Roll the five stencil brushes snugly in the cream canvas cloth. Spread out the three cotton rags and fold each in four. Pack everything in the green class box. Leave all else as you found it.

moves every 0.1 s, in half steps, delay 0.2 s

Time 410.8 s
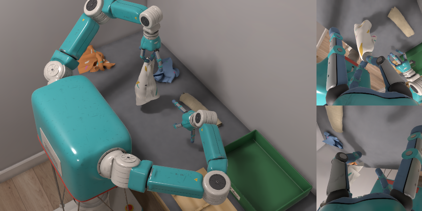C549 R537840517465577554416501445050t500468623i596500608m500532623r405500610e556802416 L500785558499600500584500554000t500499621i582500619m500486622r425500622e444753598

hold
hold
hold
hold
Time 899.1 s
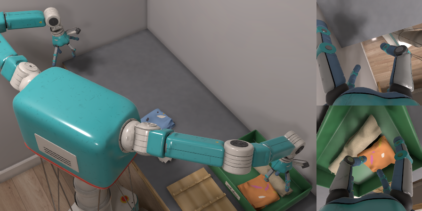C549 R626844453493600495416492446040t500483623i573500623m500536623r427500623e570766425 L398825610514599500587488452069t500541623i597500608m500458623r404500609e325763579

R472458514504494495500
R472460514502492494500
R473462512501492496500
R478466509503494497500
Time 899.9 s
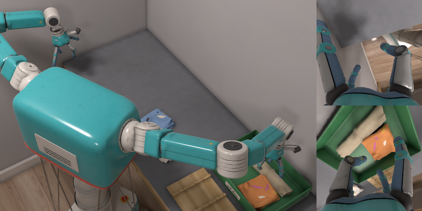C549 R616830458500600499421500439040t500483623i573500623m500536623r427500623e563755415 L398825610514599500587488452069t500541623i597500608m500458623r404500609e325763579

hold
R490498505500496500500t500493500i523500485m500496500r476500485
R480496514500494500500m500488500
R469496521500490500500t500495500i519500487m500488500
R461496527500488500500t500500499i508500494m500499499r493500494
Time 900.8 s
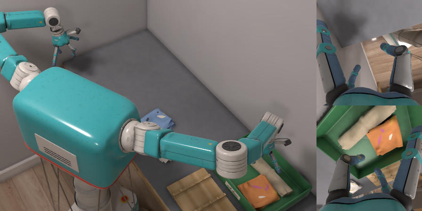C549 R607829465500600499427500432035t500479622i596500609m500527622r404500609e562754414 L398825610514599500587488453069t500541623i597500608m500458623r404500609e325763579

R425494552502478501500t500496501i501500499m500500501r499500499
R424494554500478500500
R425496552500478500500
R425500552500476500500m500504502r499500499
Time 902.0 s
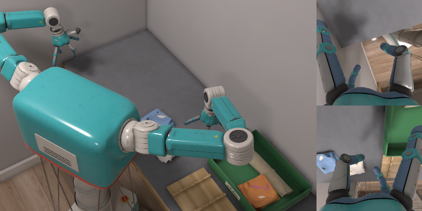C549 R560832501500600500475500403033t500477623i596500608m500523623r404500609e572762432 L398825610514599500587488452069t500541623i597500608m500458623r404500609e325763579

R427508553502470501500
R427508553502468501500
R427508553500470500500e497524594
R428510555500470500500e490520596
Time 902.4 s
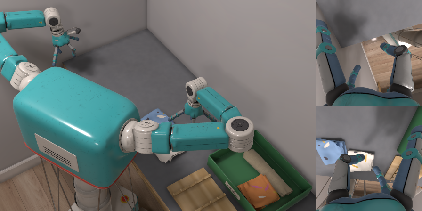C549 R545834514500600499498499400033t500477623i596500608m500523623r404500609e575768450 L398825610514599500587488452069t500541623i597500608m500458623r404500609e325763579

R428512555502470501500
R429518554502470501500
R434528551500470500500
R436538550500470500500
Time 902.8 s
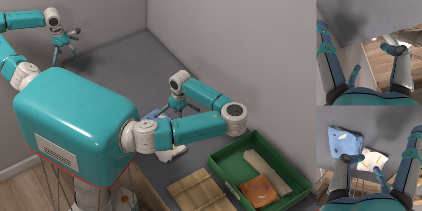C549 R529837526500600499521499402033t500477623i596500608m500523623r404500609e574774471 L398826610514599500587488453069t500541623i597500608m500458623r404500609e325764579

R438544551502470501500
R441546547501472503500
R445542542499474502500
R451538538500476500500
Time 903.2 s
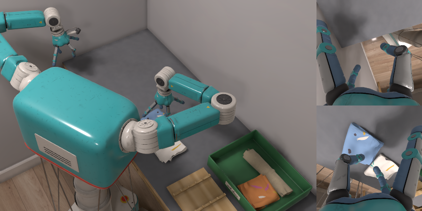C549 R515845538500600499543499409033t500477623i596500608m500523623r404500609e567781489 L398825610514599500587488452069t500541623i597500608m500458623r404500609e325764579

R459532532502480501500
R467524527502484501500
R476516519502490501500
R483510513502492501500
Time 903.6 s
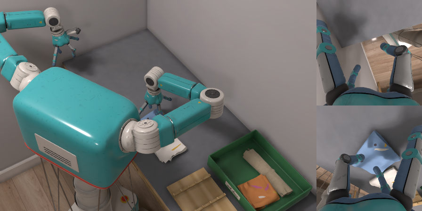C549 R505854547500600499558499419033t500477623i596500608m500523623r404500609e558788501 L397825610514599500587488453069t500541623i597500608m500458623r404500609e325764579

R492504506
hold
hold
R503506499499498497500
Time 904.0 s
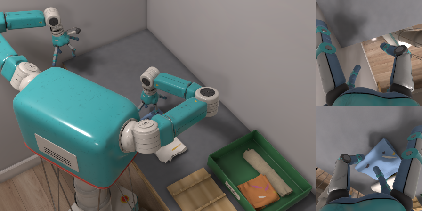C549 R501858550500600500563500422033t500477623i596500608m500523623r404500609e555790504 L398825610514599500587488452069t500541623i597500608m500458623r404500609e325764579

R504514501497496497500
R506518502497494497500
R506520500
R504520499499496497500
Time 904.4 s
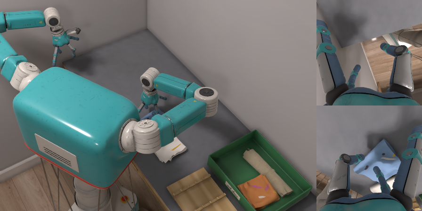C549 R502860550501600498565498424033t500477623i596500608m500523623r404500609e554791505 L398825610514599500587488452069t500541623i597500608m500458623r404500609e325764579

R502520501
R500520500
R498520499
R498518499
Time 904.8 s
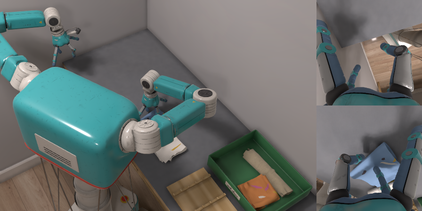C549 R503865550502600497567496426033t500477623i596500608m500523623r404500609e553793505 L398825610514599500587488452069t500541623i597500608m500458623r404500609e325764579

R500514500
R501506498
hold
hold
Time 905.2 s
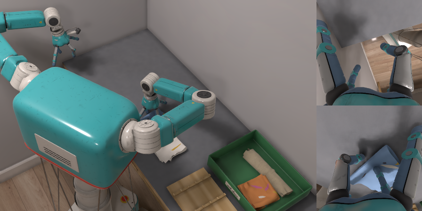C549 R503868550503600497567496426032t500477623i596500608m500523623r404500609e552796505 L397825610514599500587488452069t500541623i597500608m500458623r404500609e325764579

Rt500503501m500497501
Rt500504501
Rt500505500m500496500
Rt500506499m500501500
Rt500506500
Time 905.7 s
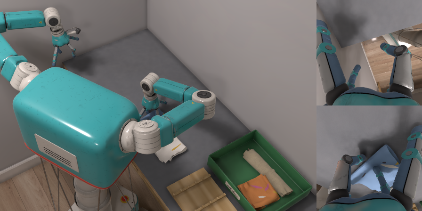C549 R503868550503600497567496426028t500480624i596500608m500521623r404500609e552796505 L397825610514599500587488452069t500541623i597500608m500458623r404500609e325764579

Rt500505500
Rt500505500
Rt500505500m500501501
Rt500505500
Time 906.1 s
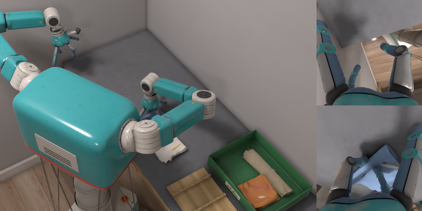C549 R503868550503600497567496426022t500486623i596500608m500522622r404500609e552796505 L397825610514599500587488452069t500541623i597500608m500458623r404500609e325764579

R501502498t500505500
Rt500505500
Rt500506500
Rt500506500
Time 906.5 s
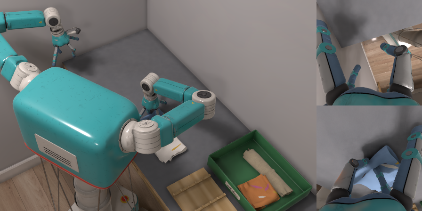C549 R503868550503600497567496426017t500492624i596500608m500522622r404500609e552796505 L397825610514599500587488452069t500541623i597500608m500458623r404500609e325764579

Rt500507499m500501501
Rt500505497m500496499
Rt500511493i497500503m500485495r503500503
Rt500517488i495500504m500477489r505500504
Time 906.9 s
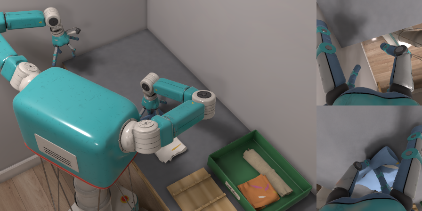C549 R503868550503600497567496426013t500497625i596500608m500523623r404500609e552796505 L397825610514599500587488452069t500541623i597500608m500458623r404500609e325764579

R501502498t500517487i495500504m500477488r505500504
Rt500515489i495500504m500482490r505500504
Ri495500504m500484492r505500504
R501498498i495500504r505500504
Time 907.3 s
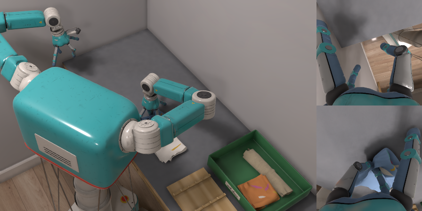C549 R503869550503600497567496426000t500501621i592500612m500515619r409500613e552796505 L398825610514599500587488452069t500541623i597500608m500458623r404500609e325764579

R501498496i494500504r506500504
Rt500514490i495500503r505500503
Ri496500503
R501498498i496500503r504500502
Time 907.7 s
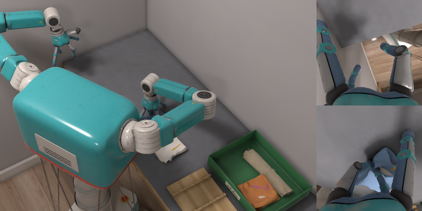C549 R503869550503600497567496426000t500501621i586500617m500515619r415500617e553796505 L398825610514599500587488452069t500541623i597500608m500458623r404500609e325764579

Rr504500502
R501498496i501500499r504500502
Rr504500502
R501498498r504500502
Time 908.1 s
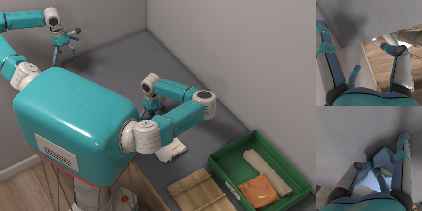C549 R504869550503600497567496426000t500501621i582500620m500514619r419500620e553796505 L398825610514599500587488452069t500541623i597500608m500458623r404500609e325764579

hold
Rr503500501
R501498498
hold
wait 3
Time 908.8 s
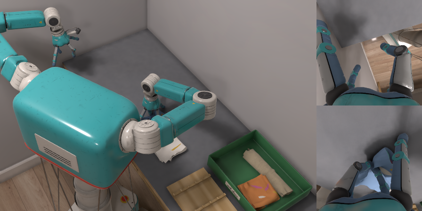C549 R504869550503600497567496426000t500501621i580500620m500514619r425500622e553796504 L398825610514599500587488452069t500541623i597500608m500458623r404500609e325764579

hold
R500496500
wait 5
R499498497
hold
hold
hold
hold
R501490498
R503482497501500503500
R503476497503500503500
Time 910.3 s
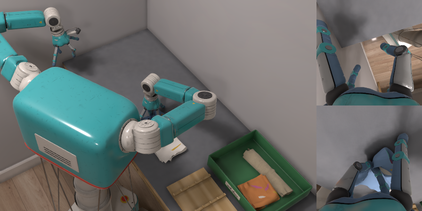C549 R504868550503600497567496426000t500501621i580500620m500514619r425500622e553796504 L398825610514599500587488452069t500541623i597500608m500458623r404500609e325764579

R504474495503500503500
R505472493503500503500
R506472494505500504500
R507472492
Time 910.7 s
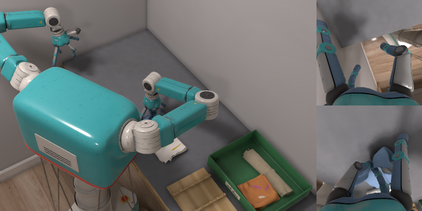C549 R504864549501600499567499425000t500501621i580500620m500514620r425500622e555794503 L398825610514599500587488452069t500541623i597500608m500458623r404500609e325764579

R508474490503502503500
R508474490503502503500
R508476490503500503500
R510474491503500503500
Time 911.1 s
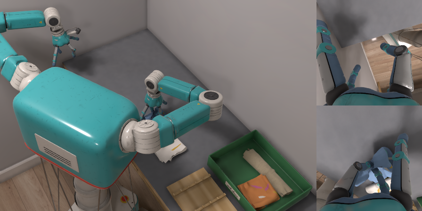C549 R506859548498600502566502425000t500501621i580500620m500514620r425500622e559791499 L398825610514599500587488452069t500541623i597500608m500458623r404500609e325764579

R508476490503502503500
R507478492503502503500e511482487
R505480493
R504486495502500501500
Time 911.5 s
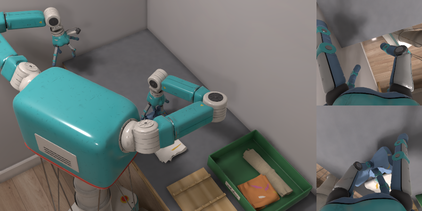C549 R508854546496600504565506425000t500501621i580500620m500514620r425500622e562788496 L398825610514599500587488452069t500541623i597500608m500458623r404500609e325764579

hold
hold
hold
R501492496
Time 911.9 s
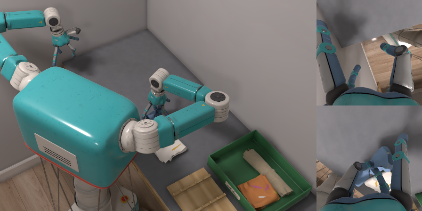C549 R509852545495600506565508424000t500501621i580500620m500514620r425500622e563786494 L398825610514599500587488453069t500541623i597500608m500458623r404500609e325763579

R505484493500502500500
R507476492500504500500
R508472488500504500500
R512466485500506500500
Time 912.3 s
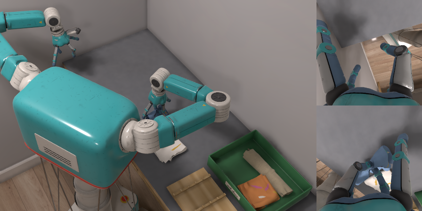C549 R509850544495600506564508424000t500501621i580500620m500514620r425500622e564785493 L398825610514599500587488452069t500541623i597500608m500458623r404500609e325763579

R515458482500508500500
R519452477500510500500
R521452469498514499500
R525450464498522499500
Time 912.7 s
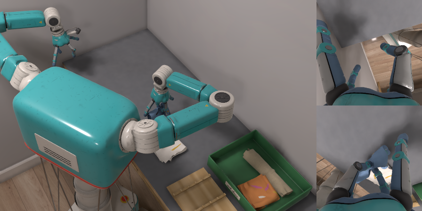C549 R512842541495600506560508421000t500501621i581500620m500514620r425500622e566781490 L398825610514599500587488452069t500541623i597500608m500458623r404500609e325763579

R528452461496526499500
R530456457496530499500
R528460455496532499500
R530464451496532499500
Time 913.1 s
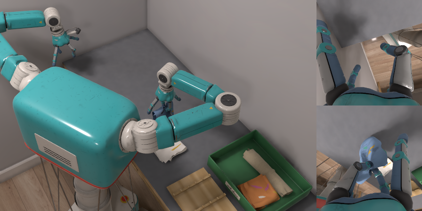C549 R518832533496600505546506412000t500501621i581500620m500514620r425500622e570774482 L398825610514599500587488452069t500541623i597500608m500458623r404500609e325763579

R532472450496532501500
R533480448497530501500
R534486444498528499500
R532490443496528499500
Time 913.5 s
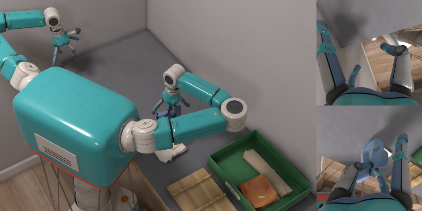C549 R524825523497600504524504403000t500501621i581500620m500514620r425500622e574768470 L398825610514599500587488452069t500541623i597500608m500458623r404500609e325763579

R532494443496528499500
R534496444498528499500
R535496442498528499500
R533494442496528499500
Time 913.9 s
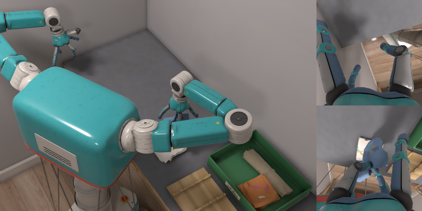C549 R531824511498600503503503400000t500501621i581500620m500514620r425500622e575765454 L398825610514599500587488452069t500541623i597500608m500458623r404500609e325763579

R532494443496528499500
R534494444498528499500
R533496446498526499500
R526496454498522499500e478492435
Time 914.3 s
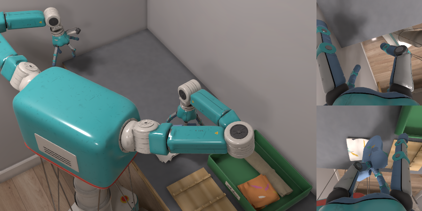C549 R539823498499600501482501402000t500501621i581500620m500514620r425500622e573760437 L398825610514599500587488452069t500541623i597500608m500458623r404500609e325763579

R521496463498518499500e480496449
R520496467498516499500e477486456
R521496465500518500500
R526498454497524501500
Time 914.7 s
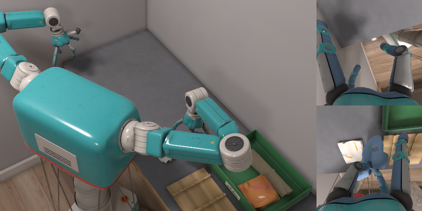C549 R544823489500600500466500406000t500501621i581500620m500514620r425500622e567757423 L398825610514599500587488452069t500541623i597500608m500458623r404500609e325764579

R533498448497526501500
R535500447497528501500e440438458
R535500447497528501500e443444468
R535502447497528501500e448456472
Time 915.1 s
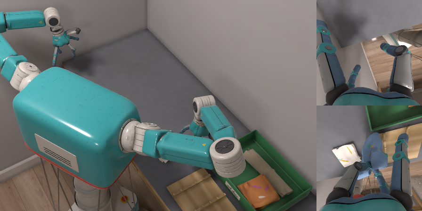C549 R551823479499600499450499413000t500501621i581500620m500515620r425500622e558748412 L398825610514599500587488452069t500541623i597500608m500458623r404500609e325764579

R537502447497528501500
R538504445497528503500
R539504448497528503500
R536504451497528501500
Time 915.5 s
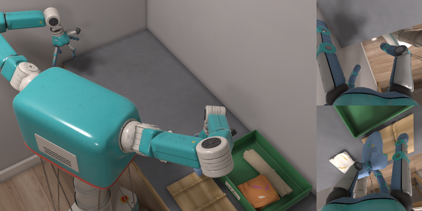C549 R559823467498600498433497426000t500501621i581500620m500515620r425500622e547738406 L398825610514599500587488452069t500541623i597500608m500458623r404500609e325764579

R534508457497524501500
R531514466497520503500
R527520476496516505500
R522522484496510505500
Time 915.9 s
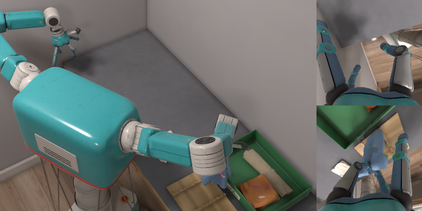C549 R566825457496600497420495440000t500501621i581500620m500515620r425500622e541734404 L397825610514599500587488452069t500541623i597500608m500458623r404500609e325764579

R516518491497508503500
R511512493497506501500
R508508494
hold
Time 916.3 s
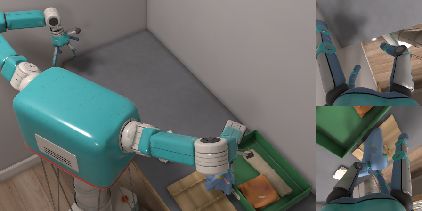C549 R571830453492600495416490447000t500501621i581500620m500515620r425500622e544735405 L398825610514599500587488452069t500541623i597500608m500458623r404500609e325764579

hold
hold
hold
hold
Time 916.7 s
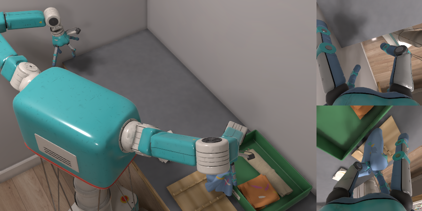C549 R571831453492600494416490447000t500501621i581500620m500515620r425500622e545736406 L397825610514599500587488453069t500541623i597500608m500458623r404500609e325764579

R498498499499500502500
hold
R500498500
hold
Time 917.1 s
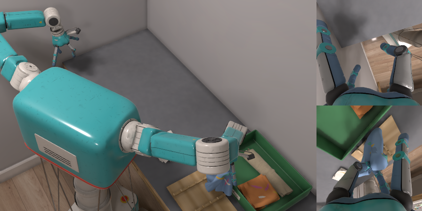C549 R571831453491599494416489447000t500501621i581500620m500515620r425500622e545736406 L397825610514599500587488452069t500541623i597500608m500458623r404500609e325764579

hold
hold
hold
hold
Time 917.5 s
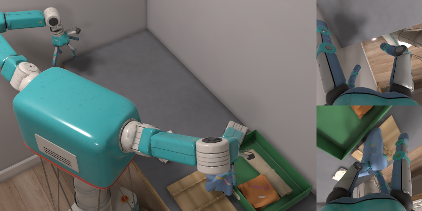C549 R571831453491599494416489447000t500501621i582500620m500515620r425500622e545736406 L398825610514599500587488452069t500541623i597500608m500458623r404500609e325764579

hold
hold
hold
hold
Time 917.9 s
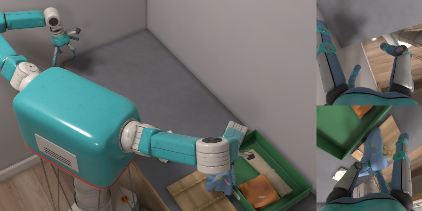C549 R571831453491599494416489447000t500501621i582500620m500515620r425500622e545736406 L398825610514599500587488452069t500541623i597500608m500458623r404500609e325764579

hold
hold
hold
hold
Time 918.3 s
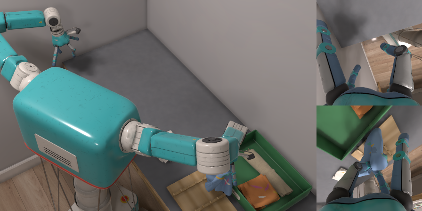C549 R571831453491599494416489447000t500501621i582500620m500515620r425500622e545736406 L398825610514599500587488452069t500541623i597500608m500458623r404500609e325764579

R505502504
R509508510499500502500
R513512513496500505500
R514514513496500505500
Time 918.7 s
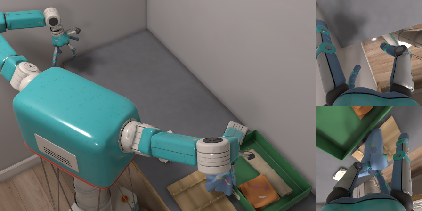C549 R572831453491599494416489447000t500501621i582500619m500515620r425500622e546737406 L397825610514599500587488452069t500541623i597500608m500458623r404500609e325764579

R518514515496500505500
R518514515496500505500
R520514515496500505500
R520512515496500505500
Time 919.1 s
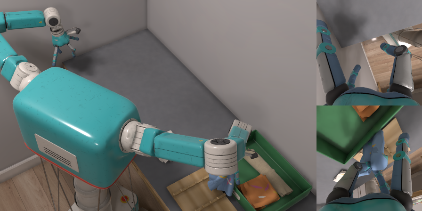C549 R575835457487599491416484448000t500501621i582500619m500515620r425500622e552742409 L397825610514599500587488452069t500541623i597500608m500458623r404500609e325764579

R521510514496500505500
R521508514496500505500
R523508514498500506500
R522510516498500506500
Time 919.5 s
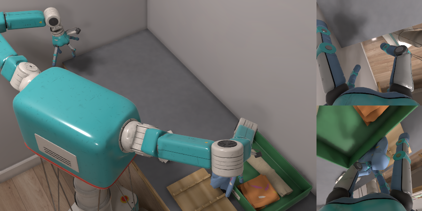C549 R580838460483598488417479448000t500501621i582500619m500515620r425500622e558748412 L398825610514599500587488452069t500541623i597500608m500458623r404500609e325764579

R522510516496500505500
R523510514496500505500
R523510514497500503500
R521510514497500503500
